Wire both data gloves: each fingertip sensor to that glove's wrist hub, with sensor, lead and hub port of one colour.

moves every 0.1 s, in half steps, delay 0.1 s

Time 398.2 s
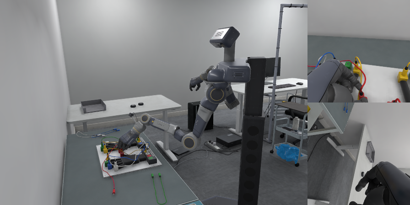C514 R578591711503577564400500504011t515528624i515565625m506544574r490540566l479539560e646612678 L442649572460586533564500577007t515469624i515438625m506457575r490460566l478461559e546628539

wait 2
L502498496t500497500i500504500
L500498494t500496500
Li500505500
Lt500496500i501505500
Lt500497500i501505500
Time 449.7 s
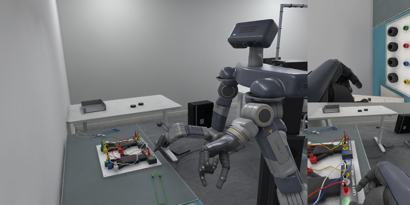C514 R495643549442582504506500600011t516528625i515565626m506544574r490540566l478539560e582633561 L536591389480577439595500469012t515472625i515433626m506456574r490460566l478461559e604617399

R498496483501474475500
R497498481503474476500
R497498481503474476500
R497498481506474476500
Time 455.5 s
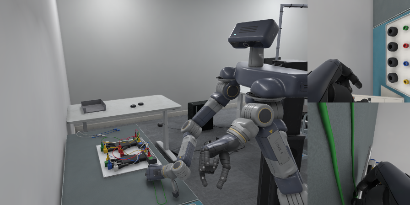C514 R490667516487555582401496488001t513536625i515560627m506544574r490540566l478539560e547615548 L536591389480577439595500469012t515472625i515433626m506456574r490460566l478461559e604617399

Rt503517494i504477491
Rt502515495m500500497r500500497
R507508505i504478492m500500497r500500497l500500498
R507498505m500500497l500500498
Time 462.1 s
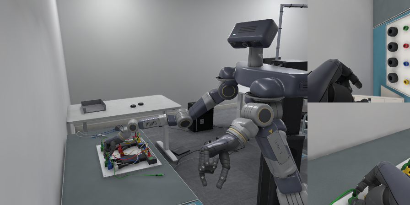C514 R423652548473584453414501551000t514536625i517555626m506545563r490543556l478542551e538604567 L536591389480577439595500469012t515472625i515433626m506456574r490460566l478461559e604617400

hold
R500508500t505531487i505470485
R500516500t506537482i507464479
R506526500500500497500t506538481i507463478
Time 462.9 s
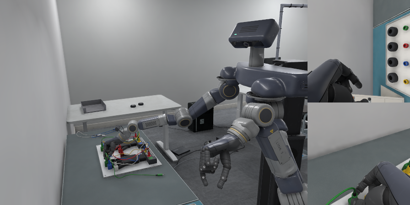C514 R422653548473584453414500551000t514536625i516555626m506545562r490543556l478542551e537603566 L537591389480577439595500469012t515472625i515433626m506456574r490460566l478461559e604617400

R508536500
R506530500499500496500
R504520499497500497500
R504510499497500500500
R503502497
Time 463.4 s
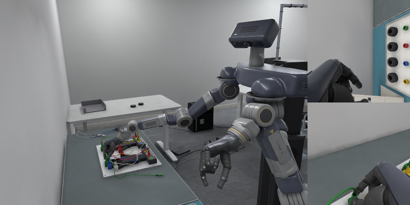C514 R422653548473584454414500550000t514536625i516555626m506545562r490543556l478542551e537603566 L537591389480577439595500469012t515472625i515433626m506456574r490460566l478461559e604617400

R501500499
R503500500499500501500
hold
hold
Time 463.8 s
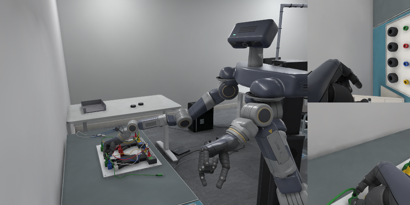C514 R422653548473584453414500550000t513536625i516555626m506545562r490543556l478542551e538604566 L536591389480577439595500469012t515472625i515433626m506456574r490460566l478461559e604617400

hold
Rt505528487i505473486m500499503r500499502l501499501
Rt503509496i501493496m500499504r500499504l501499502
Rt502494500i499508499m500497508r500496507l501498507
Rt502492500i499510499m500499510r500498508
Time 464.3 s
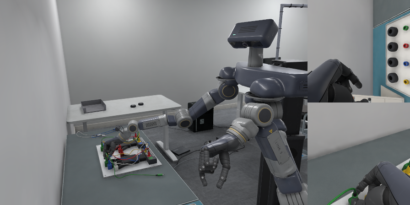C514 R423653548472584453414500550000t513535624i516557626m506544565r490542559l479541553e538604566 L536591389480577439595500469012t515472625i515433626m506456574r490460566l478461559e604617400

Rt502492500i499510499m500500509r499499507
Rt501495500i499506500m500502506r499500504
Rt500499500i499501500m500501505r499500503l500500501
R503502503i500499501m500501504r500500502
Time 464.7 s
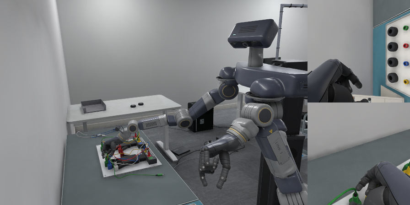C514 R422653547472584453414499550013t515527624i515567625m506543574r490540567l479540558e538604566 L536591389480577439595500469012t515472625i515433626m506456574r490460566l478461559e604617400

R507494507l500499501
R509484513
R513468523m499501501
R520454531501498499500m499500500r500500499
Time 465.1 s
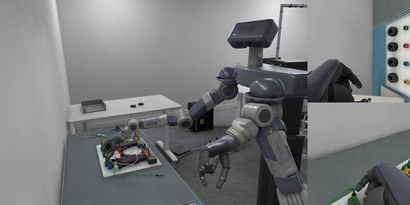C514 R423652548472584453414500550012t515528624i515566626m506544577r490540568l479539560e539605567 L536591389480577439595500469012t515472625i515433626m506456574r490460566l478461559e604617400

R534452532504494496500m500500498r500500498e519508536
R542454532510492493500
R542462529513492494500m500500498
R537470523512492495500m500500498
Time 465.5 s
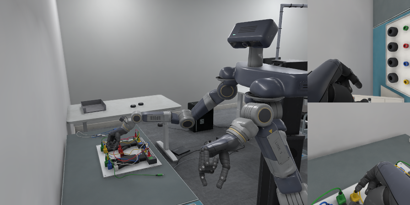C514 R431641556477587457412500547012t515528624i515565626m506544576r490540567l479539560e543608574 L536591389480577439595500469012t515472625i515433626m506456574r490460566l478461559e604617400

R522484513
R508496503
hold
hold
B500499500
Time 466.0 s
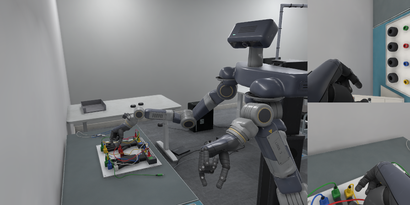C514 R435638558480589459410500544012t515528624i515565626m506544574r490540567l479539560e546609577 L536591389480577439595500469012t515472625i515433626m506456574r490460566l478461559e604617400

R501498501500498500500 B501495501
B502489503
B503484504
B504478505
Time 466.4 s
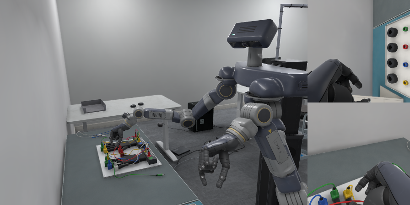C514 R434638559480589459410500543012t515528624i515565626m506544574r490540567l479539560e545609579 L536592390480577439595500469012t515472625i515433626m506456574r490460566l478461559e604617402

B505473506
B506468507
B507463508
B507459510
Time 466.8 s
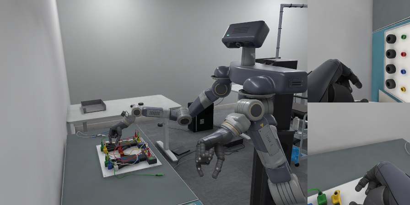C514 R431638568481589459409500542012t515528624i515565626m506544574r490540567l479539560e541609590 L536591401481577439596500471012t515472625i515433626m506456574r490460566l478461559e604617413

R503500503 B508455511
B509450511
B510446512
B511443513
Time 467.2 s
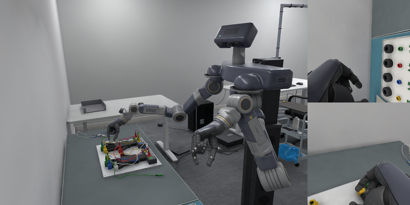C514 R424638584482589458408500538012t515528624i515565626m506544574r490540567l479539560e535609607 L536591421484577438597500474012t515472625i515433626m506456574r490460566l478461559e603617433

B512440514
B512437515
B512435515
B513433516
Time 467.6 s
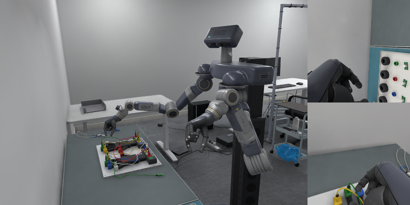C514 R415638602484589458406500534012t515528624i515565626m506544574r490540567l479539560e525609630 L534591445486577438598500479012t515472625i515433626m506456574r490460566l478461559e601617459

B513431516
B513430516
B514429516
B514429517
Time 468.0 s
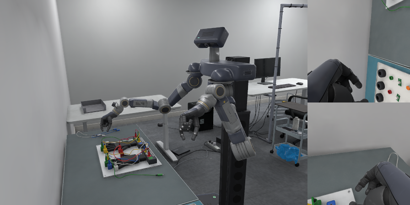C514 R404638623486589457404500529012t515528624i515565626m506544574r490540567l479539560e513609656 L530591472490577437599500484012t515472625i515433626m506456574r490460566l478461559e597617489

B514429517
B513429516
B513430516
B513432516
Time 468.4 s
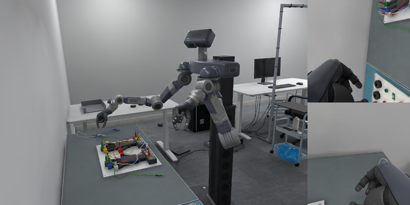C514 R392638644489589456403500524012t515528624i515565626m506544574r490540567l479539560e499609682 L526591499493577436599500489012t515472625i515433626m506456574r490460566l478461559e591617519

B513434515
B512436515
B511439514
B511442514
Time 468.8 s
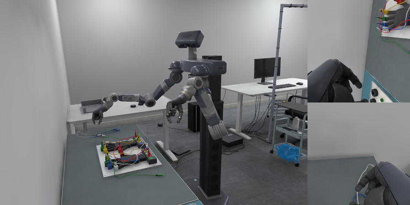C514 R380638662491589455402500520012t515528624i515565626m506544574r490540567l479539560e484609706 L520591524496577436600500494012t515472625i515433626m506456574r490460566l478461559e584617548

B511445513
B510448512
B508453511
B508457510
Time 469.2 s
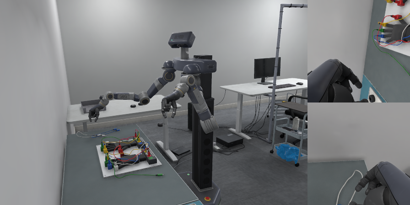C514 R369638677493589455401500516012t515528624i515565626m506544574r490540567l479539560e471609725 L514591544498577436600500497012t515472625i515433626m506456574r490460566l478461559e578617571

B507461509
B506466508
B505471507
B505476505
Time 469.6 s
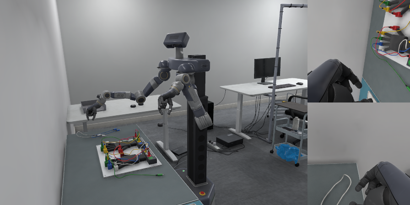C514 R361638687494589455401500513012t515528624i515565626m506544574r490540567l479539560e462609738 L510591558500577436600500500012t515472625i515433626m506456574r490460566l478461559e573617588

B504482504
B502487503
B501492502
hold
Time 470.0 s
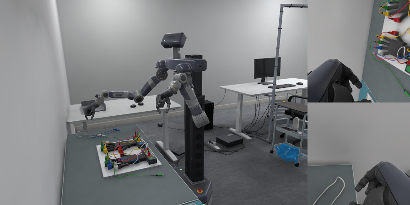C514 R357639691494589455401500512012t515528624i515565626m506544574r490540567l479539560e457609745 L508591564501577436600500501012t515472625i515433626m506456574r490460566l478461559e570617596

hold
hold
hold
hold
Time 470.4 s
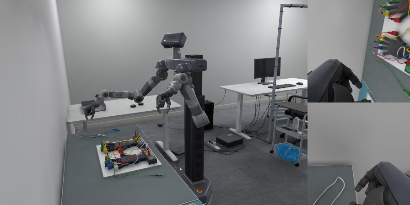C514 R358638691494589455401500512012t515528624i515565626m506544574r490540567l479539560e456609745 L508591564501577436600500501012t515472625i515433626m506456574r490460566l478461559e569617596

hold
hold
hold
R515488514507496499500 L497508494500492500500
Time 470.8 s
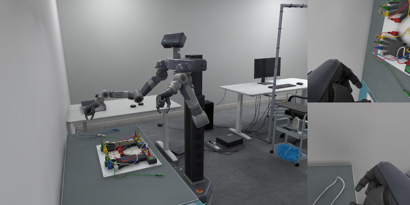C514 R357638691494589455401500512012t515528624i515565626m506544574r490540567l479539560e456609745 L508591564501577436600500501012t515472625i515433626m506456574r490460566l478461559e569617596

R529478530514490498500 L494520487499482501500
R544470546520486498500 L490530480497474500500
R555464558524484500500 L487536474497468500500
R563460564527482500500 L485542471497466500500
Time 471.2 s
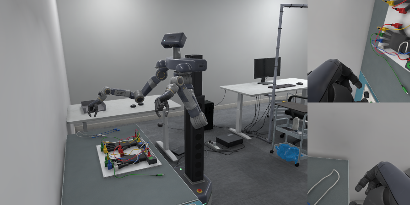C514 R365633699498594466400499504012t515528624i515565626m506544574r490540567l479539560e458610750 L507597560511576436599500517012t515472625i515433626m506456574r490460566l478461559e567620599

R566460567530480500500 L483544467496464498500
R567458569530480500500e519502545 L482546462496462498500
R570460569530482500500e520500546 L482546462496462498500
R570460569528482502500 L482546462496462498500
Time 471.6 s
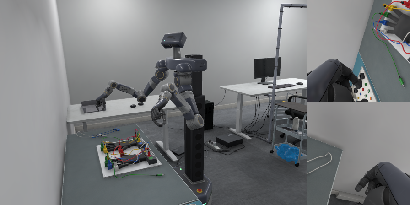C514 R379625715500599487400499490012t515528624i515565626m506544574r490540567l479539560e463612759 L503607552529575440590500544012t515472625i515433626m506456574r490460566l478461559e562624604

R570460569527480503500 L484548461496462498500
R571460571527480503500 L482548459496462498500
R571462571528482504500 L482548459496462498500e474492477
R570462569527482506500 L484548458496464498500
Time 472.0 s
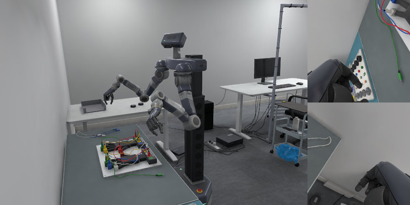C514 R394616731497600507403499476012t515528624i515565626m506544574r490540567l479539560e470614768 L500618544547573450573499568012t515472625i515433626m506456574r490460566l478461559e556625603

R571462571527482506500 L484550458497464500500
R571462571528482507500e537498542 L484550458499462499500
R571462571526482509500e540498542 L484552458497462497500
R571460571525482510500e545500538 L487554458497464497500
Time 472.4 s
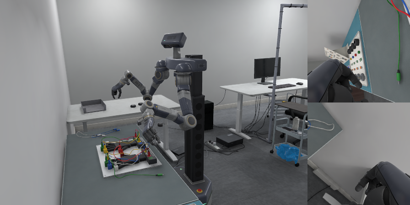C514 R409608747489596527407499463012t515528624i515565626m506544574r490540567l479539560e478615776 L496629535561571465551499586012t515472625i515433626m506456574r490460566l478461559e548622597

R571460571525482510500 L488556460499464499500
R571460571526482511500 L490560458499464499500
R571460568525482513500 L491564460499464499500
R566462565522482513500 L495568464499466499500
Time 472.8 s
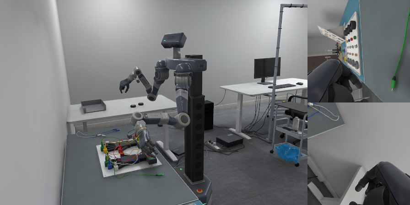C514 R424599762475587542413499451012t515528624i515565626m506544574r490540567l479539560e489616783 L494642526570569483524500597012t515472625i515433626m506456574r490460566l478461559e537617592

R559466560522484513500 L500572470499470499500
R547472547518486511500 L508562482500480500500
R534478532512490508500 L512546492500492500500
R519488518 L509526498
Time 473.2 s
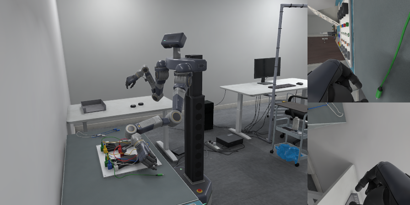C514 R435592774463578550419499441012t515528624i515565626m506544574r490540567l479539560e501618785 L494656521573568496505500600012t515472625i515433626m506456574r490460566l478461559e525612589

R507496507
R500498503500500500500
hold
L506500500500498500500t500498500i500501500
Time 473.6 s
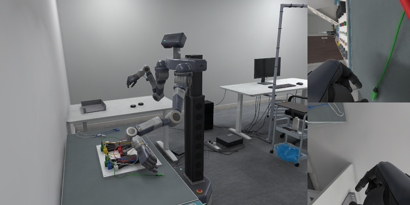C514 R436591775461577551420500440012t515528624i515565626m506544574r490540567l479539560e503618786 L494658521573568496505500600012t515472625i515433626m506456574r490460566l478461559e525612590

R503500500 L510510499499492501500t500494499i500505499m500500499r500500499
L513520496496486501500t500499500i500501500m499500500r500501500
L511524498497486500500m500500501r500501500
L510526499497490500500t500502500m500500501r500500501
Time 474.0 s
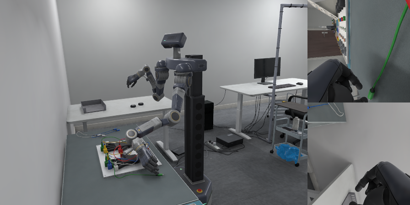C514 R437591775461577551420500440012t515528624i515565626m506544574r490540567l479539560e503618785 L496662521573568500498502600008t515469624i516436626m506456574r490460566l478461559e523611590

L507522499497494500500
L506518500
L501514501
L501510501
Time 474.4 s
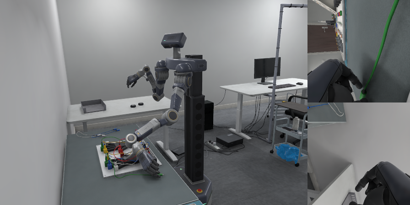C514 R437591775461577551420500440012t515528624i515565626m506544574r490540567l479539560e503618785 L497666520573568503494503600009t514470624i516435626m506456575r490460567l478461559e520610590

hold
L503506500i500501500
Lt502500501
Lt503500501
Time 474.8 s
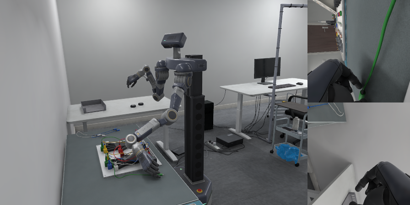C514 R437591775461577551420500440012t515528624i515565626m506544574r490540567l479539560e503618785 L497667520574568502494503600010t513470624i515435626m506456575r490460567l478461559e519609590

Lt503496500i501505500
L505508503t502494500i501506500
L507510505t502493500i501507500
L507512505i501509499
Lt502493500i501511499
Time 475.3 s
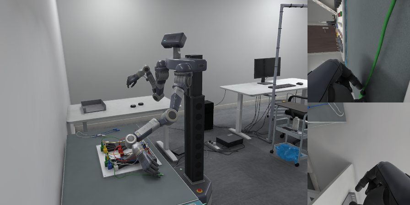C514 R436591775461577551420500440012t515528624i515565626m506544574r490540567l479539560e503618785 L497667520573568502494504600006t513467625i515436627m506456575r490460567l478461559e519610590

Lt502493499i502512498
Lt502493499i502512498
Lt502495498i502512497m500500499r500500499
Lt502490496i503518494m500500497r500500497l501500499
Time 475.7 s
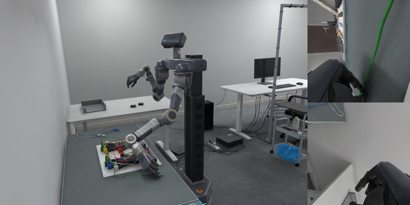C514 R436591775461577551420500440012t515528624i515565626m506544574r490540567l479539560e503618785 L497666520574568501495504600000t513462625i515438628m506456575r490460567l478461559e519609590

Lt503484494i504523492l501499497
Li504524491m500500497r500500497
Lm500500497r500500497l501500497
L507506510m500500497r500500497l500500498
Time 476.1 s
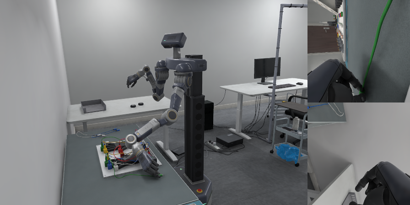C514 R436591775461577551420500440012t515528624i515565626m506544574r490540567l479539560e503618785 L497667520574568501495505600000t514460624i515439627m506456572r490460563l479460557e519610590

L506494513m500500497r500500497l500500498
L502476514504500504500m500500497r500500497l500500498
L498454518504506513500t502485495i504520493m500500497l500499498e547518498
L497446524504512523500t501490497i502514496m500500497r500499497l500499498
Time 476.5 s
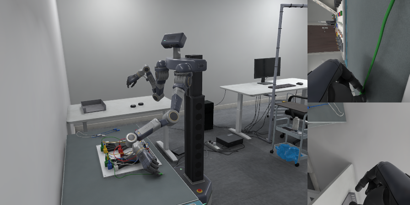C514 R436591775461577551420500440012t515528624i515565626m506544574r490540567l479539560e503618786 L497665522573569502494503600000t514462625i515442627m506456568r490460560l479460554e522612591

L499452525504514529500t501489496i502515495m500500497l500499498
L499460523504514529500t501485495i501516494m500500497
L499470520503512524500t502486495i503515495m500499498r500499499l500499499
L499480514500508518500t502486496i502512496m500499498l500499499
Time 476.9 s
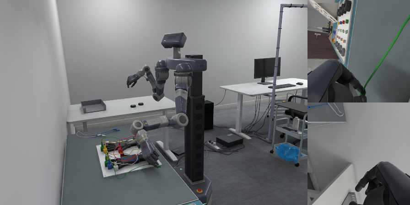C514 R437591775461577551420500440012t515528624i515565626m506544574r490540567l479539560e503618785 L496655527558582498504500600000t514464625i516443627m506456564r490459557l478459552e535618594

Lt502489497i502510497m500499499r500498499
Lm500500501l501500500
Lr499499500
Ll501501501
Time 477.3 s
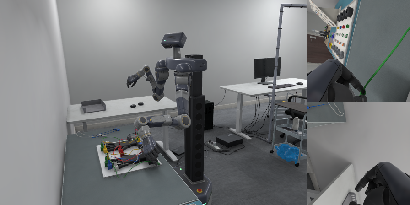C514 R437591775461577551420500440012t515528624i515565626m506544574r490540567l479539560e503618785 L495652528551586496508500600000t514463625i516442627m506455563r490457556l478458551e539620596

B501498501
B503493504
B504488507
B503490506
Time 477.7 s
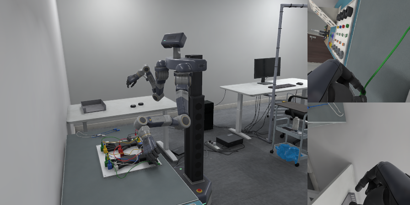C514 R436591775461576551420500440012t515528624i515565626m506544574r490540567l479539560e502618786 L495653529551586496507500600000t514463625i516442627m506455564r489457557l479459552e538620597

hold
hold
hold
hold
